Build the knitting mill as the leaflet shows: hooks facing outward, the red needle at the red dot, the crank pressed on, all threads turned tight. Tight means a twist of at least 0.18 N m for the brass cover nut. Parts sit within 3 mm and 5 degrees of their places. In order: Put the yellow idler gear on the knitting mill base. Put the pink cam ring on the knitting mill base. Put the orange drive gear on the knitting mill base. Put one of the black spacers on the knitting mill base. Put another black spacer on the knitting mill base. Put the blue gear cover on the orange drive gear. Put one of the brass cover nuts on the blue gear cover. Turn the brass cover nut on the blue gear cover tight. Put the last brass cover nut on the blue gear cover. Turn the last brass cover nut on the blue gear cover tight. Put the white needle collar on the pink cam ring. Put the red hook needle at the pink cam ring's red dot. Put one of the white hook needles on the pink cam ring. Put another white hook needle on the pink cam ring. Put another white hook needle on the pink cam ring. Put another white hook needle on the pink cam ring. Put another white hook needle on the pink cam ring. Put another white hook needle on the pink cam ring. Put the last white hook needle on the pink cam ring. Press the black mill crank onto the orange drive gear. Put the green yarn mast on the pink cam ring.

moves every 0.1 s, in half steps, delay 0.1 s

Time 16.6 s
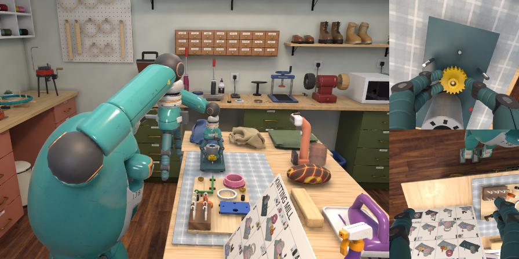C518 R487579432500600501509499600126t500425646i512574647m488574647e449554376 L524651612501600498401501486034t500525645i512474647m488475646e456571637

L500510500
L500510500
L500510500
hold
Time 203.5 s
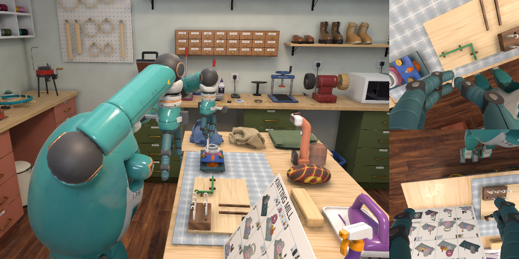C518 R487579432500600501509499600126t500425646i512574647m488574647e449554376 L517602558499600501451501413000t500508645i512492646m488492646e482566621

L505488605500516500500e428492548
L507490604503516500500
L507490604503516500500
L507490604501516499500
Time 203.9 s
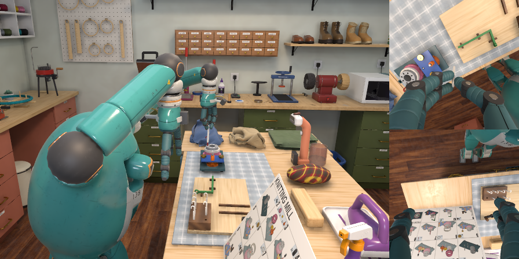C518 R487579432500600501509499600126t500425646i512574647m488574647e449554376 L518599581499600502441501419000t500508645i512492646m488491646e466565631

L507488604500516500500
L507490604501516501500
L507492607503516500500
L508496605501516499500
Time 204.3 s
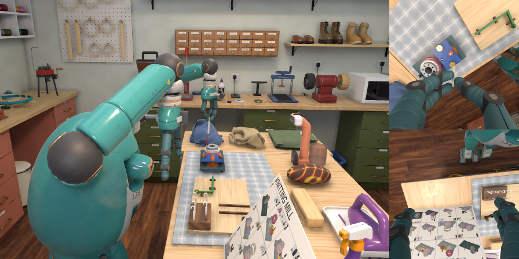C518 R487579432500600501509499600126t500425646i512574647m488574647e449554376 L519597605499600502432501427000t500508645i512492646m488491646e455564635

L507508604501516499500
L506524599501516499500
L506548578501512499500
L505572557501508499500
